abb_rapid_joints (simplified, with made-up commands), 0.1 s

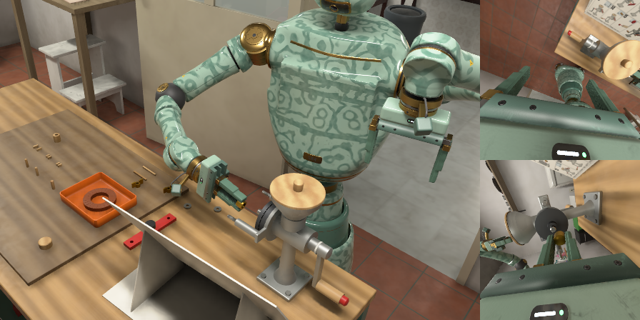R joints 54 44 -60 97 -60 38 8, 529 -62 153, 25 95 -18, -5 -18 -98, 21. L joints 127 38 -95 73 163 -140 92, 528 266 379, 0 0 -100, 0 -100 0, 110. Torso joints 328. Base. Camera 1316 300 879, -74 -35 -57, -45 89 4
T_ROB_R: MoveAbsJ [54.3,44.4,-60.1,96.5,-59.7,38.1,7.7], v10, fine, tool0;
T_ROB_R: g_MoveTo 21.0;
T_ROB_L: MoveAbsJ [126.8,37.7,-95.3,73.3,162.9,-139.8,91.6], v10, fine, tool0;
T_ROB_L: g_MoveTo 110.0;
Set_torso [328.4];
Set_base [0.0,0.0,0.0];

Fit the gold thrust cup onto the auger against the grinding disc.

T_ROB_R: MoveAbsJ [49.0,38.4,-54.5,93.5,-55.2,38.1,-0.4], v300, fine, tool0;
T_ROB_R: g_MoveTo 0.0;
T_ROB_L: MoveAbsJ [126.8,37.7,-95.3,73.4,162.9,-139.8,91.6], v10, fine, tool0;
